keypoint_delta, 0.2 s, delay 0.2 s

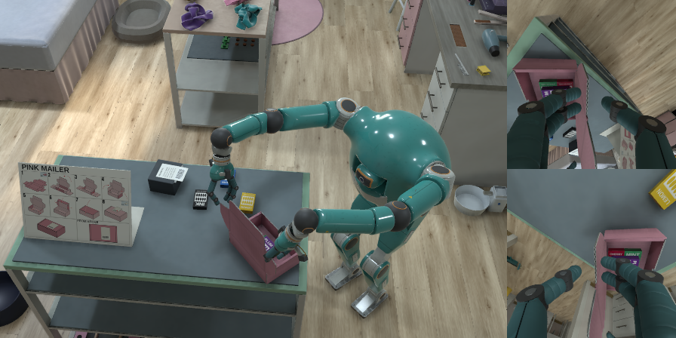R -106 1396 1162, -1 94 -34, 82 20 53, 26, tips 0 -22 145, 12 20 147, -12 21 147. L 68 1398 927, -37 92 10, -74 -23 -63, 26, tips 0 22 146, 12 -22 147, -12 -21 147. Base. Camera 2467, 0 73 68, 100 0 0

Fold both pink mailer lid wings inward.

R502539488524508515500499501t500508500i500491500m500492500 L490540508520508517498498496t500491500i500508500m500509500 B500500500
